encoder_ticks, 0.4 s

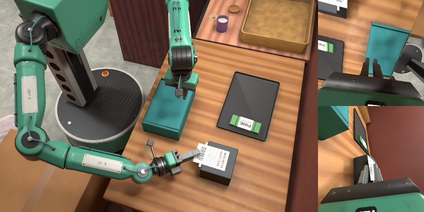R joints 67 56 -84 73 4 31 -11, 775 -326 79, 65 75 -13, 19 1 98, 16. L joints 99 -10 -96 54 101 -89 -19, 647 -159 152, 0 1 -100, -99 -14 0, 12. Torso joints 506. Base. Camera 928 -771 1103, -30 47 -83, 89 44 -7
2814,2685,1091,2884,2093,2406,1918,16,3173,1938,957,2660,3198,1032,1834,12,506,0,0,2048

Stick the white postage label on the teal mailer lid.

2812,2686,1093,2886,2092,2405,1914,9,3173,1938,957,2660,3198,1032,1834,12,506,0,0,2048
